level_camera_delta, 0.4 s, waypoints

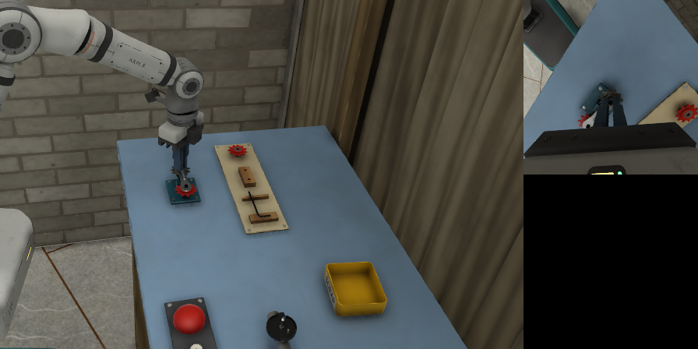R -99 851 1107, 0 100 0, 48 0 88, 7. Camera 910, 7 61 79, 99 -11 0

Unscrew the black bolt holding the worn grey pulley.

R500500500500386499493
